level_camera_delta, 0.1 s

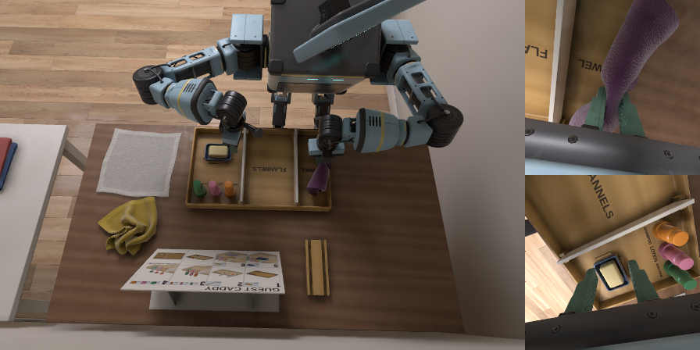R -78 983 536, 0 100 1, -23 1 -97, 44. L 223 1046 504, 7 100 0, 100 -7 3, 18. Base. Camera 1157, 1 92 39, 100 -1 0

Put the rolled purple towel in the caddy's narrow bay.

R500500500 L480507501499500515495 B500500500
